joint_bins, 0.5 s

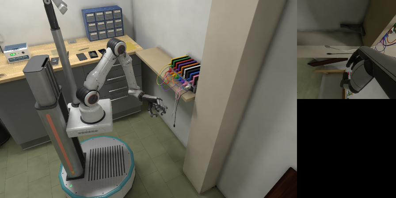R joints -34 41 128 -122 90 86, 534 -4 718, 10 -85 -51, 95 -6 30, 11, tips 24 44 154, 25 90 157, 9 62 105, -14 57 94, -30 55 85. Torso joints 392. Base. Camera 271 -1059 1728, 13 78 -61, 98 -18 -1

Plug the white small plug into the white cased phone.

126 154 106 119 142 118 21 128 128 128 128 128 128 128 128 128 128 128 128 128 128 128 128 128 128 128
